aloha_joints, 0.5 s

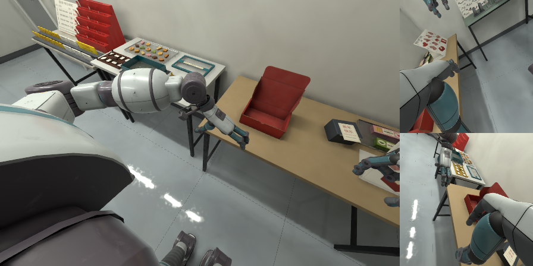R joints 68 88 -55 134 96 -54 -11, 462 -286 335, 0 1 -100, 57 82 0, 39, tips 21 17 153, 22 99 155, 8 54 93. L joints 53 62 -53 128 81 -61 -26, 467 149 184, 1 1 -100, -17 99 0, 119, tips 22 44 130, 30 -160 130, 6 -160 132. Torso joints 534. Base. Camera 133 38 721, 49 30 -82, 52 -85 0
[0.921, 1.084, -0.931, 2.242, 1.409, -1.062, -0.449, 1.00, 0.022, 0.044, 0.130, 0.030, -0.160, 0.130, 0.006, -0.160, 0.132, 1.193, 1.532, -0.957, 2.345, 1.670, -0.936, -0.194, 0.33, 0.021, 0.017, 0.153, 0.022, 0.099, 0.155, 0.008, 0.054, 0.093, 0.534, 0.000, 0.000, 0.000]

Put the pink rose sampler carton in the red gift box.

[0.922, 1.082, -0.931, 2.241, 1.408, -1.063, -0.447, 1.00, 0.022, 0.044, 0.130, 0.030, -0.160, 0.130, 0.006, -0.160, 0.132, 1.192, 1.533, -0.957, 2.342, 1.672, -0.935, -0.198, 0.33, 0.021, 0.017, 0.153, 0.022, 0.099, 0.155, 0.009, 0.055, 0.093, 0.534, 0.019, -0.024, 0.000]
